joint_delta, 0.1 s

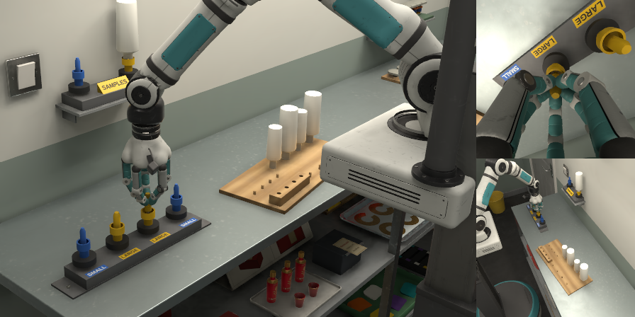R joints -34 46 95 0 40 34, 532 320 118, 0 0 -100, 100 0 0, 9, tips 0 -12 146, 12 -4 146, 7 10 147, -8 10 146, -12 -4 146. Torso joints 820. Base. Camera -490 1265 865, 57 -70 -42, -76 -64 4

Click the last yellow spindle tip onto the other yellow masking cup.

R500505498500497500507t500523484i468511472m481472473r520473474l532510473
